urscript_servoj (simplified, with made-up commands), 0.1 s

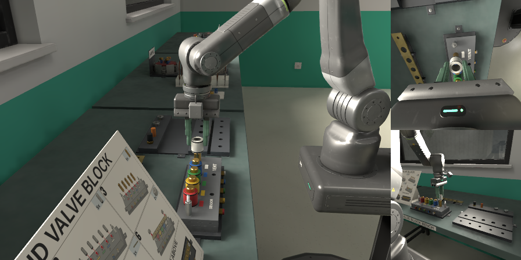R joints -22 29 96 0 55 -67, 487 105 942, 0 0 -100, -100 1 0, 31. Torso joints 432. Base. Camera 413 902 1316, 9 -91 -40, -100 -9 -1
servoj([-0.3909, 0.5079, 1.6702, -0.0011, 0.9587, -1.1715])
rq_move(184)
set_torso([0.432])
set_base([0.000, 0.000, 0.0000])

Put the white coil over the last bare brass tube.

servoj([-0.3889, 0.5191, 1.6768, -0.0012, 0.9411, -1.1735])
rq_move(206)
set_base([0.000, 0.000, 0.0001])
